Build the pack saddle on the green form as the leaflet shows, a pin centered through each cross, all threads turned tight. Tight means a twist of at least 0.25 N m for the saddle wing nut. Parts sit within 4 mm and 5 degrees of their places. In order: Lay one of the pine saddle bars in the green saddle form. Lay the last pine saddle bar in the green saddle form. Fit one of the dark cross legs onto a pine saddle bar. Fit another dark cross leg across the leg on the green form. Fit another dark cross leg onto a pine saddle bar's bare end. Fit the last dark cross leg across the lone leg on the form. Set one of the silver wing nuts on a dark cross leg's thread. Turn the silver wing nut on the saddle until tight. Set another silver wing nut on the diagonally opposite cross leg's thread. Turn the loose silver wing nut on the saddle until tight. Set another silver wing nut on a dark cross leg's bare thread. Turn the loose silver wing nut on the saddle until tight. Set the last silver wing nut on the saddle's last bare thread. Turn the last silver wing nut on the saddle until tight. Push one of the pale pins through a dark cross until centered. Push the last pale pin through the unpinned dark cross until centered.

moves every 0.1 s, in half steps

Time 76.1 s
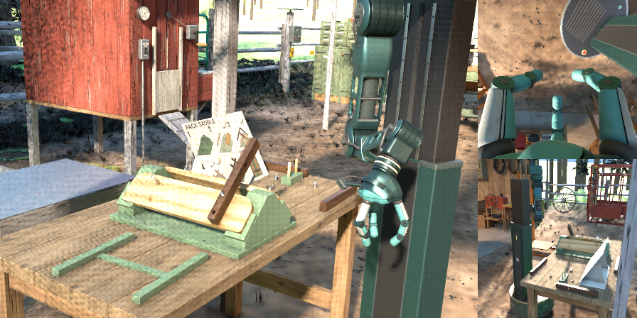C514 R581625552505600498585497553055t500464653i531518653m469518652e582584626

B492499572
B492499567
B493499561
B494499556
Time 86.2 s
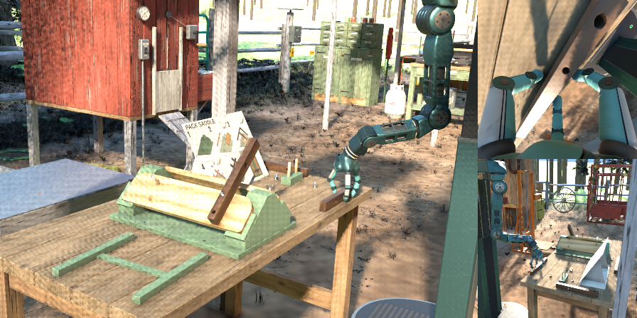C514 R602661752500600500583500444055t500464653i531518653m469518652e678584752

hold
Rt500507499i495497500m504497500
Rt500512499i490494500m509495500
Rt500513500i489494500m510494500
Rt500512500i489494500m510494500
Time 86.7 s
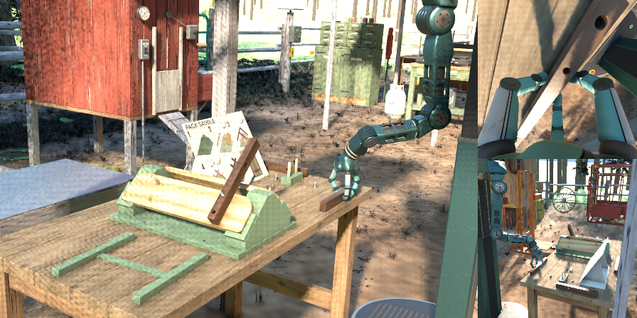C514 R602661752500600500583500444037t500474653i523514653m476514652e678584752

Rt500498500i489494500m510494500
Rt500505498i494497497m505497498
Rt500514493i486492491m513492492
Rt500525488i481489486m519489486
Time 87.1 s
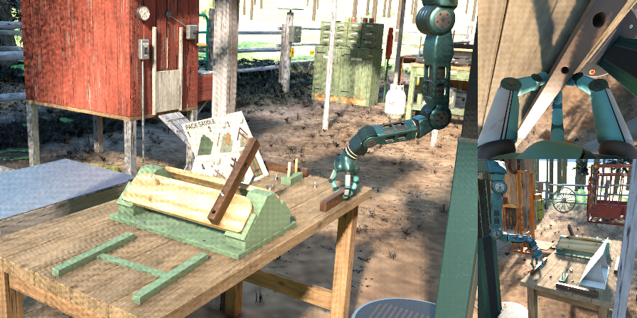C514 R602662752500600500583500444025t500474653i516509651m484509651e679584752

Rt500526487i480488487m519488487
Ri484489490m516489490
Rt500525488i485489490m514490491
Ri486489491m513490492
Ri487489491m512489492
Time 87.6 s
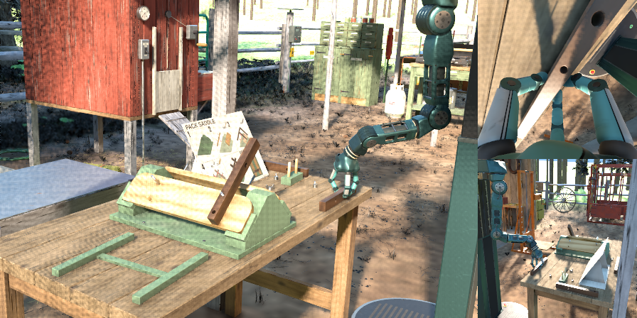C514 R602662752500600500583500444023t500473653i514508649m486508649e678584752

R500488500i487488491m512489492
R500468500i488488491m512488492
R498450499i488487491m511488492
R497442497i482490488m517490489
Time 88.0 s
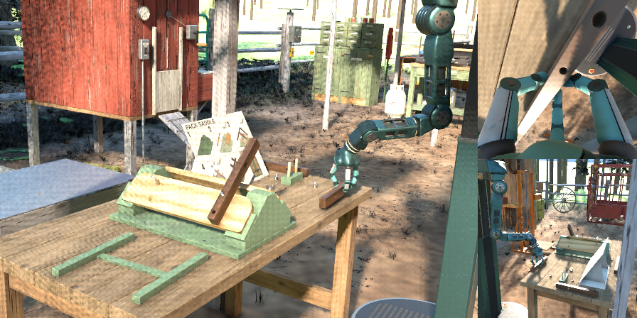C514 R601655752500600500583500444022t500473653i513508649m487508649e680584752

R486436491497500503500
R465428479494502506500
R440420466488504510500
R421418455483504513500
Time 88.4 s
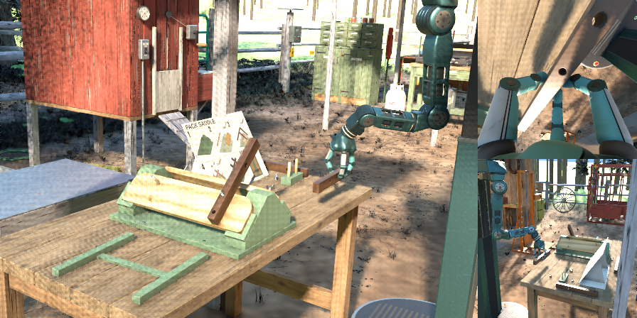C514 R593640747495600494582501443020t500472653i512507649m488507649e677584752

R412418449478504513500
R407418446478504515500
R407420446478504515500
R409422446478504515500
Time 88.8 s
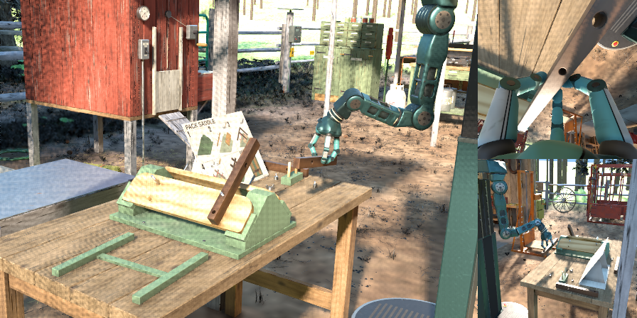C514 R574623735484597479581500441020t500472653i512507649m488507649e662584749

R407422446478504515500i485490490m514491490
R407424446478504515500
R404424447477502517500
R406426447477502517500
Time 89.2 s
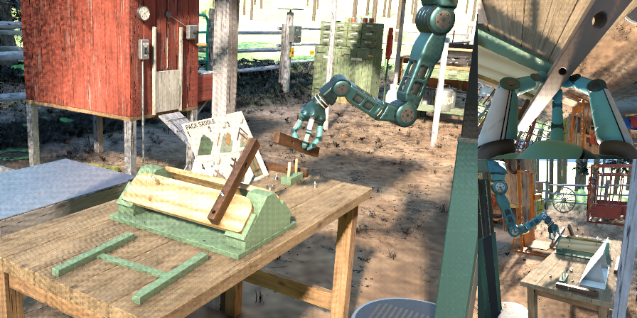C514 R554608724474590465579499439020t500472653i512507649m488507649e646582746

R404426447477504517500
R402430446478504515500
R401432445478504515500
R398434447478504515500
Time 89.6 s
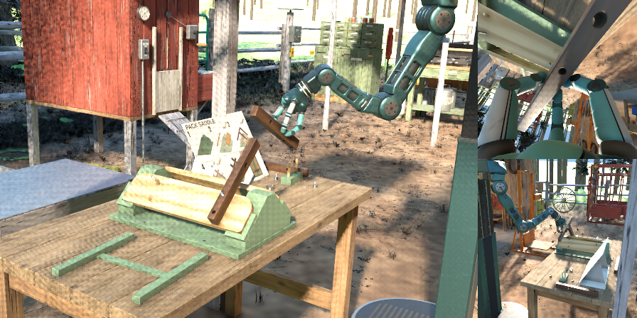C514 R534594712464580452578498437020t500472653i512507649m488507649e629575742

R400436447478504515500i485490490m514490490
R401436450478506515500i485490490m514490490
R412442454480506514500i485490490m514490490
R431452462485504514500i485490490m514490490
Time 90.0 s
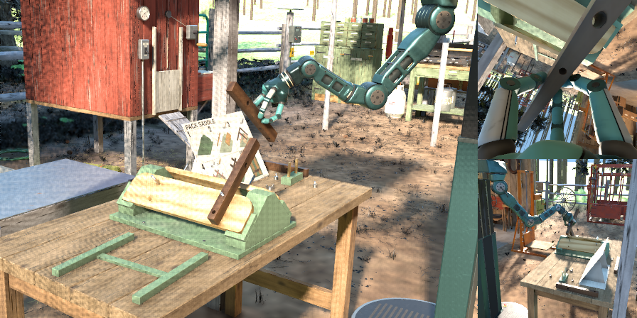C514 R516583703456570444576496435020t500472653i512507649m488507649e615566738

R457470476490502509500i485490490m514490490
R482486491i485489490m514490490
Ri486489490m514490490
Ri486489490m513490490
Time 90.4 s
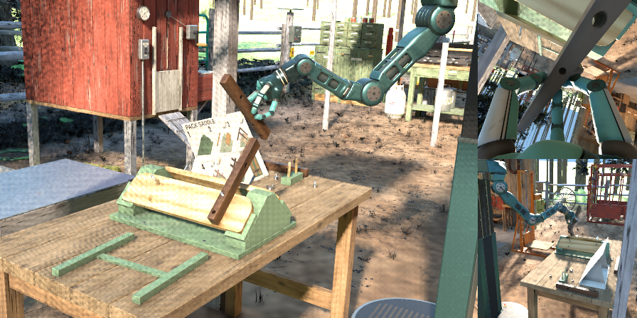C514 R510579699453566441576496435020t500472653i512507649m488507649e611562737

Ri486489490m513490490
Ri486489490m513490490
R500500500i486489490m513490490
R500506500i486489490m513490490e500506500
R502516501i486489490m513490490e500518500
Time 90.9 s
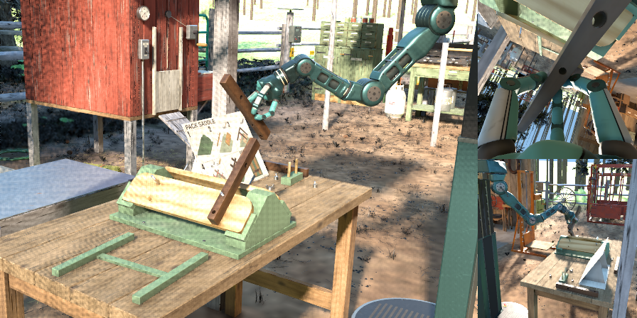C514 R510579700453566441576496435020t500472653i512507649m488507649e611563737

R502528501i486489490m513490490e500532500
R502540501i486489490m513490490e502542501
R500550500i486489490m513489490e502546501
R500554500i486489490m513489490e504548501
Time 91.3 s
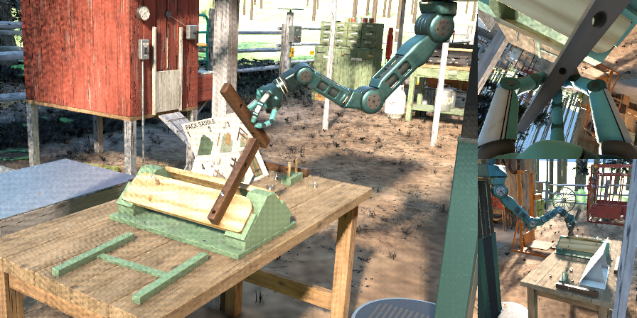C514 R510587700453566441576496435020t500472653i512507649m488507649e612570737

R500548500i486488490m513489490e502546501
R502544501i486488490m513489490e502546501
R502542501i486488490m513489490e499544502
R501542503i487488490m513489490e499544502
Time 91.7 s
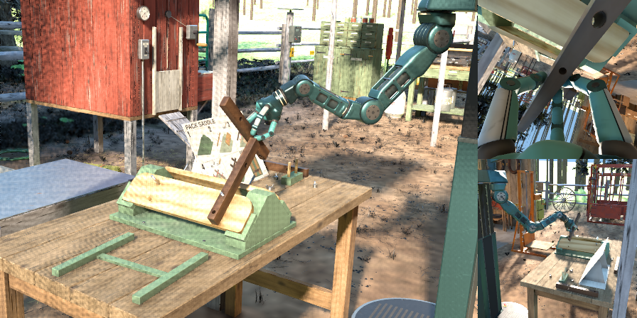C514 R510597699453566441576496435020t500472653i512507649m488507649e612580737

R499542502i487488490m512489490e499544502
R500542500i487488490m512489490e500546500
R500542500i487488490m512489490e500546500
R500542500i487488490m512489490e500546500
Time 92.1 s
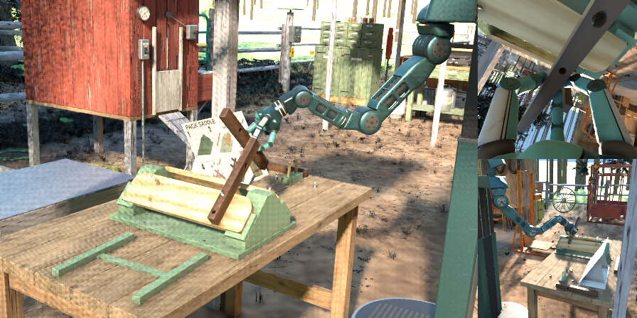C514 R510606700453566441576496435020t500472653i512507649m488507648e612589737

R502544501i487488490m512489490e500546500
R502544501i487488490m512489490e502546501
R502544501i487488490m512489490e502546501
R500542500i487488490m512489491e500544500
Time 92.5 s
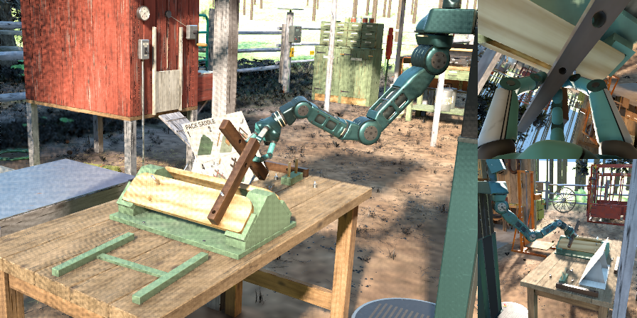C514 R510614700453566441576496435020t500472653i512507649m488507648e612598737

R500532500i487488490m512488491e497542501
R500520500i487487490m512488491e496532501
Ri487487490m512488491
Ri487487490m512488491
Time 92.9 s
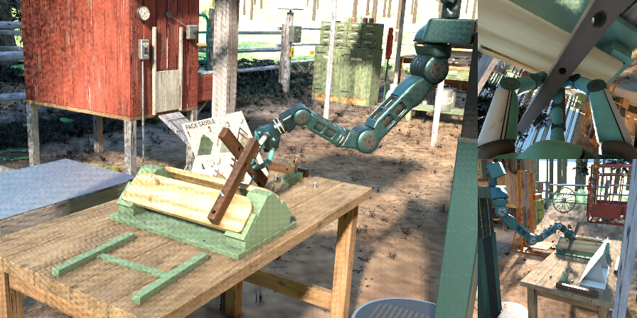C514 R510621700453566441576496435020t500472653i512507649m488507648e611605736

Ri487487490m512488491
Ri487487490m511488491
Ri488487490m511488491
R499496497499500502500i488487490m511488491
R494482487501498504500i488487490m511488491
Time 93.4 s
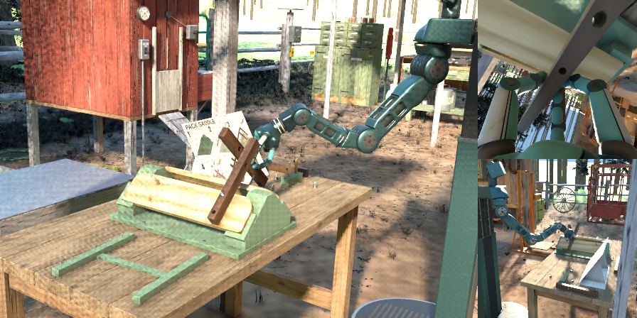C514 R510620699453566441576496435020t500472653i512507649m488507648e611604736

R490468473502496507500i488487490m511488491
R491460459506492508500t500527487i488487490m511488491
R496464452505492510500i488487490m511488491
R498486459504494508500i488487490m511488491
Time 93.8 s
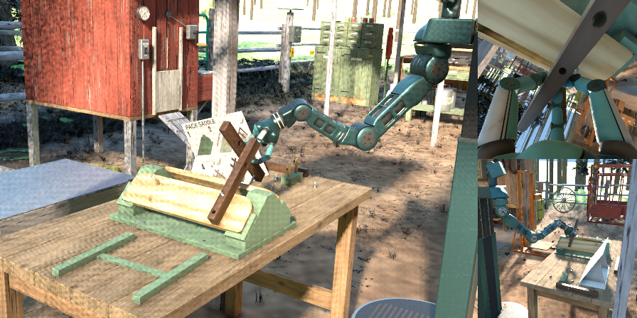C514 R509614693452565441578501438020t500472653i512507649m488507648e609601733

R496508469501496504500i488487490m511488491
R497514486i488487490m511488491
Ri488487490m511488491
Ri488487490m511488491
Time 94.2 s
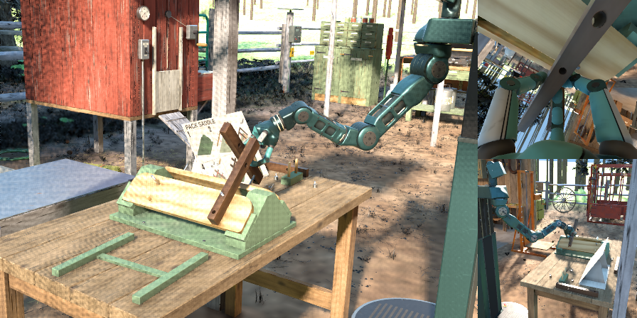C514 R508615688452564440580504440020t500472653i512507649m488507648e609601731

Ri488487490m511488491
Ri488487491m510488492
Ri488487491m510488492
R506500496i488487491m510488492
R515502486502500501500i489487491m510488492
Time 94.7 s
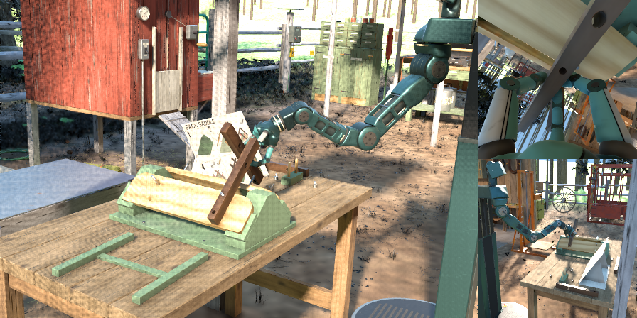C514 R508615688452564440580504440020t500472653i512507649m488507649e609601731

R523502478i489487491m510488492
R526502475503500499500i489487491m510488492
R521502478i489487491m510488492
R513506481i489487491m510488492
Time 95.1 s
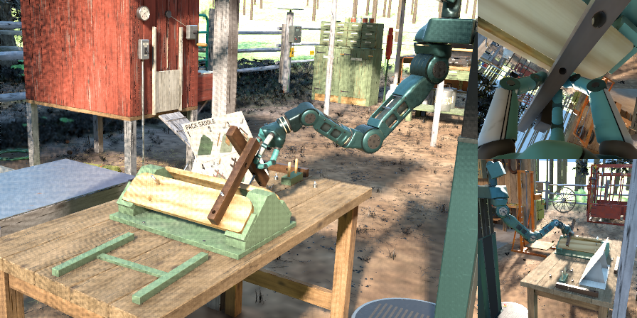C514 R513616683452565441580504440020t500472653i512507649m488507649e612603729

R506506489i489487491m510488492
R502504494i489487491m510488492
R501504498i489487491m510488492
Ri489487491m510488492
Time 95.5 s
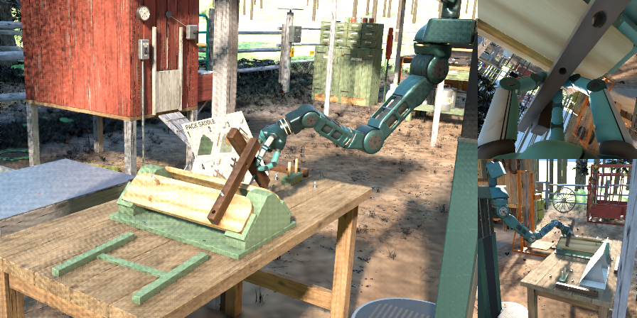C514 R513617682452565441580504440020t500472653i512507649m488507649e612603728

Ri489487491m509488492
R499500502i489487491m509488492
R497500501i489487491m509488492
R498498499i489487491m509488492
R499498497i489487491m509488492
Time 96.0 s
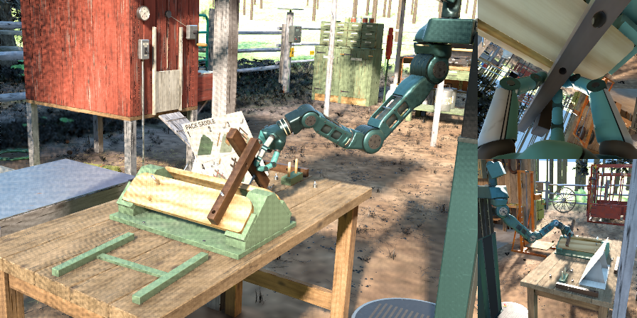C514 R513617681452565441580504440020t500472653i512507649m488507648e612603728

R501498496i489487491m509488492
Ri489487491m509488492
R504500499i490487491m509488492
R502502501i490487491m509488492
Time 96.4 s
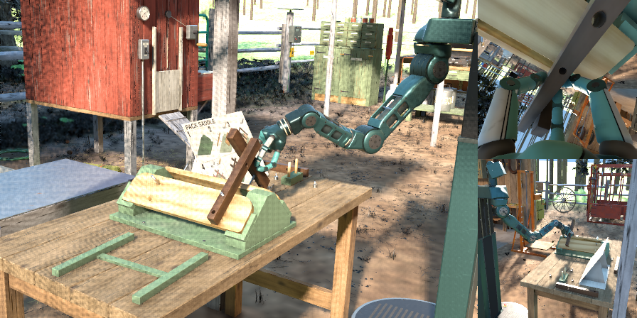C514 R513617681452565441580504440020t500472653i512507649m488507648e612603728

R498502499t500526488i484491489m515491489
R496502499
R497502497
hold
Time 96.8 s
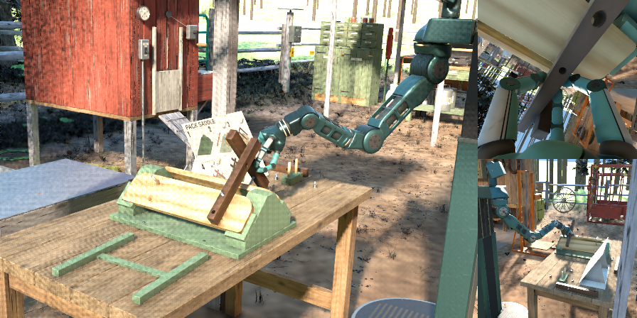C514 R512618680452565441580504440020t500472653i512507648m488507648e612603727

hold
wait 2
R500500500
R499504497497500501500
R496506494495500502500
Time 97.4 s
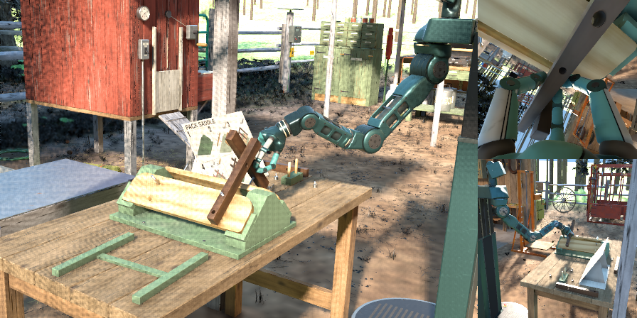C514 R512619680452565441580504440020t500472653i512507648m488507648e612603727

R496506494494500504500
R497504497496502505500
R499504497501504504500
R499502496505504504500
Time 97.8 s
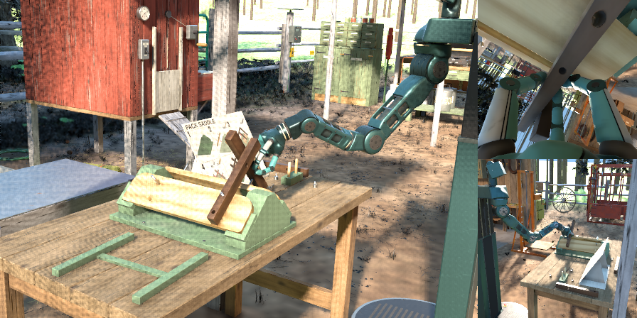C514 R511620679450562440579504439020t500472653i512507648m488507648e613603727

R499502497501498498500
R498500499496490492500
R499500502495494496500
R500500500497502503500
